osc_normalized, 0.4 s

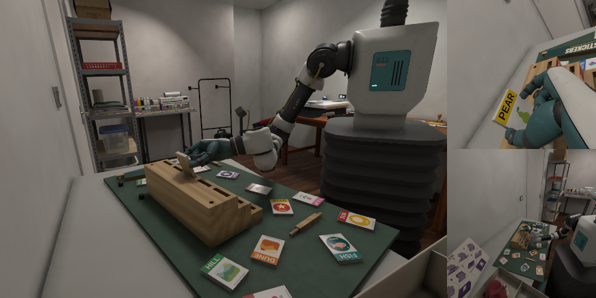R 397 -498 164, 86 -40 -32, -42 -91 1, 34, tips 14 13 124, 15 79 126, 6 45 63, -10 42 56, -22 42 51. Base. Camera 914 -110 387, -85 -44 -29, -45 89 -4

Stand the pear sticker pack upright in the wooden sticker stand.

[-0.066, 0.026, -0.068, 0.000, 0.000, 0.000, 0.62, 0.000, 0.000, 0.000, 0.000, 0.000, 0.000, 0.000, 0.000, 0.000, 0.000, 0.000, 0.000, 0.000, 0.000, 0.000, 0.000, 0.000, 0.000]
